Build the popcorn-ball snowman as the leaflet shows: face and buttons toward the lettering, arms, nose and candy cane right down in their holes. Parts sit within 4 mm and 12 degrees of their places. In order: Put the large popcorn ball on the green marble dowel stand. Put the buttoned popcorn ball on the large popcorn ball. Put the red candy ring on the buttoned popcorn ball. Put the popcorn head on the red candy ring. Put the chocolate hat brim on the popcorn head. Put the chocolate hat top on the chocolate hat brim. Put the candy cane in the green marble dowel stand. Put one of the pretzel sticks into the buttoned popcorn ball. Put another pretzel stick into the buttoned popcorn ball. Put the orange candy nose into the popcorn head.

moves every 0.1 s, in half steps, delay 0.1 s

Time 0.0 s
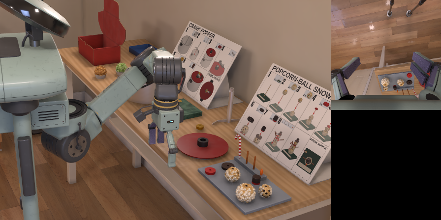C525 R505677555500600500468500595120e492644640

hold
B500502500
B502508500
B504517500
B505526500
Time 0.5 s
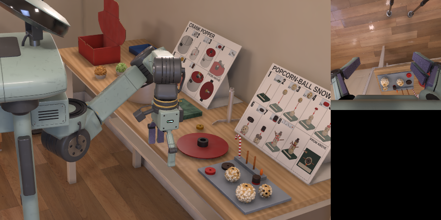C525 R505677557500600500468500595120e492644641

B506532500
B507537500
B508538500
B508539500
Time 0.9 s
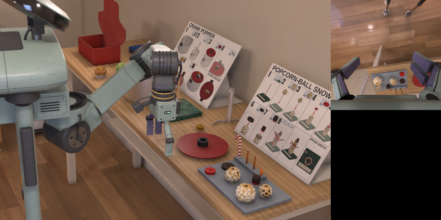C525 R503677571500600500468500595120e490644654

B507536500
B507533500
B506527500
B504520500
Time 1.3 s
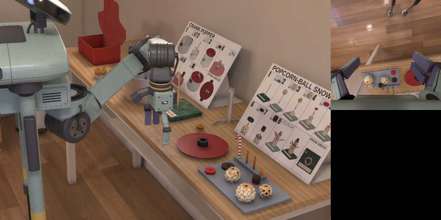C525 R501677586500600500468500595120e488644670

B502511500
hold
hold
hold
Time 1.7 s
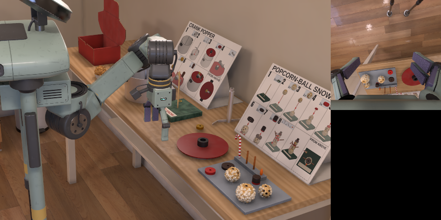C525 R501677590500600500468500595120e488644676

hold
hold
hold
hold
R524510496498496506460
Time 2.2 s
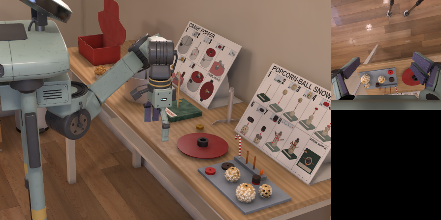C525 R501677590500600500468500595120e488644675

R551520495495490511460
R578528491494482517460
R586532489490478522463
R596536488485474526500
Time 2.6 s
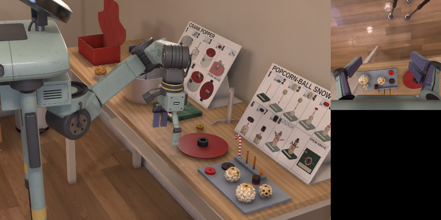C525 R510681589493600497462500592109e491648674

R597536489484472528500
R597536489483470527500
R596536488480468527500
R595536490477468525500
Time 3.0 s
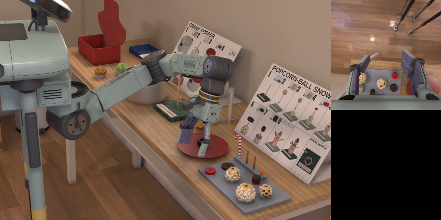C525 R530688587474595483444499583079e500658669

R596536488478468524500
R597536489476468523500
R596538488475470520500
R596542491476472518500
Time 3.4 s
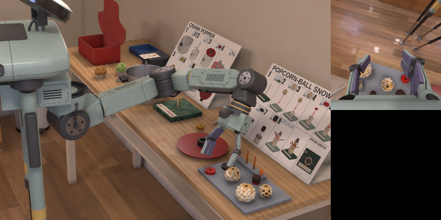C525 R550696584463584462427499569079e506669664

R589544491479476515500
R574538493483482508500
R555530495488486504500
R533518497493492503500
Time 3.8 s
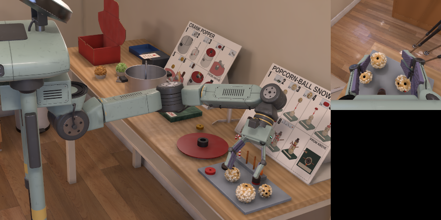C525 R568704583461573443417499556079e512679656

R514506497497496501500
R504500498
hold
hold
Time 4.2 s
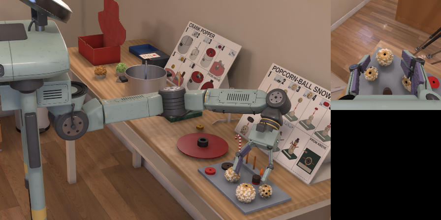C525 R572707582463571440415500553079e513681653

hold
hold
R497518491
R493536481
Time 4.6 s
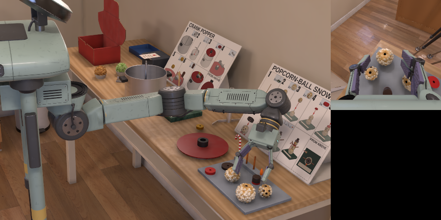C525 R572707582463571440415500552079e513681653

R492546478e497518508
R493546481
R493540486
R494536491
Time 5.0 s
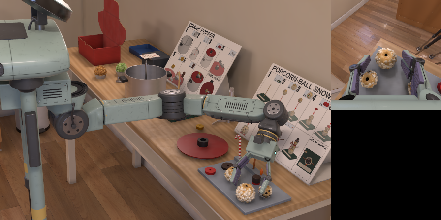C525 R571716578463571440415500552079e513684654

R498520496
hold
hold
R500500500500500500460
R500500500500500500460
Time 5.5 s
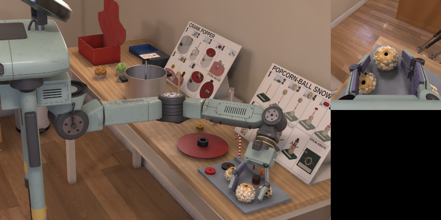C525 R570720577463571440415500552079e513687654

R500500500500500500460
R500498500500500500460
R500500500500500500460
R500500500500500500460
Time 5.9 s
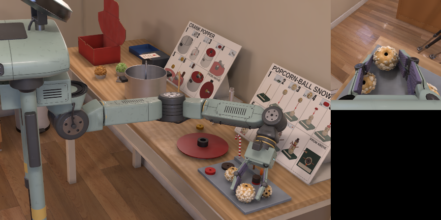C525 R570720577463571440415500552060e513687654

R500500500500500500490
R500500500500500500490
R500500500500500500490
R500500500500500500490
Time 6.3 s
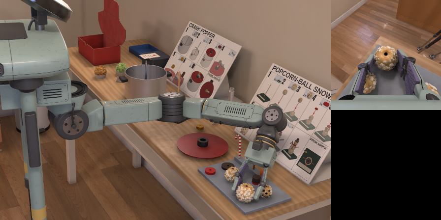C525 R570720577463571440415500552054e512687654

hold
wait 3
R500488500
R499476502
R491466513500492500500
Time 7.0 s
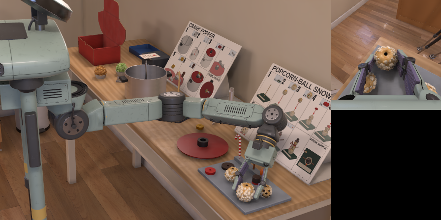C525 R570718577463571440415500552054e513687654

R483460530500484500500
R476448556500474500500
R467438574500466500500
R464438586498460499500
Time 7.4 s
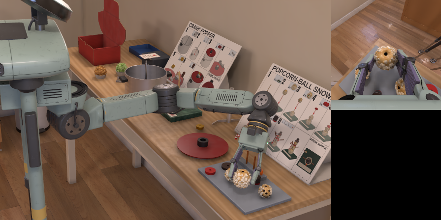C525 R566709585472571436408500540054e508684665

R463442590497458501500
R465446594499456502500e404472597
R466448597499454502500
R466456600499452502500
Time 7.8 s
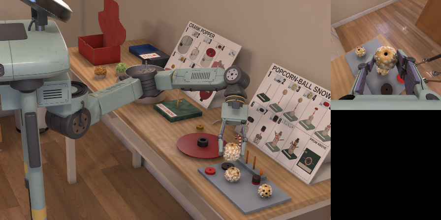C525 R559697605494571430400501509054e489679688

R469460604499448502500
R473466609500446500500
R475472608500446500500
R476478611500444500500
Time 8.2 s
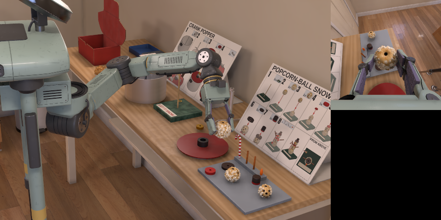C525 R553689626521571432404501471054e465674703

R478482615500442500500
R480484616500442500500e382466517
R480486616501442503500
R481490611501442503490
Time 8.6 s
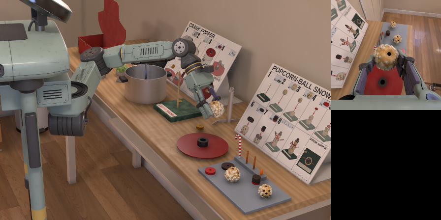C525 R548685650547570446424500434051e439669710

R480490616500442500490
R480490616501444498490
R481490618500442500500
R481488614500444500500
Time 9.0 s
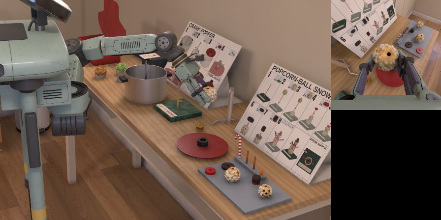C525 R544683674564570470458500409051e419661708

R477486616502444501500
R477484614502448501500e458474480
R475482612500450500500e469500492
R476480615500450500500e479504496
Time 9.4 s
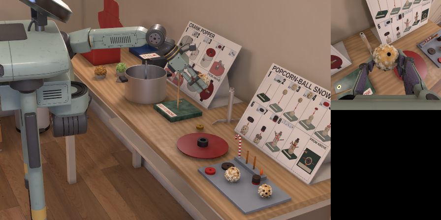C525 R539680698571571497496500400051e408653703

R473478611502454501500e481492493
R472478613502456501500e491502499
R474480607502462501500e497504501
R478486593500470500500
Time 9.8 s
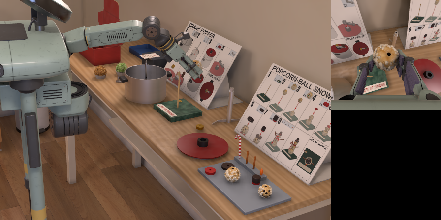C525 R533676722568571519528499404051e404654703

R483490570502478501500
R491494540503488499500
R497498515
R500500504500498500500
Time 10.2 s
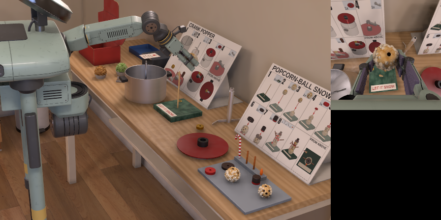C525 R530674735565571529540500409051e404653702

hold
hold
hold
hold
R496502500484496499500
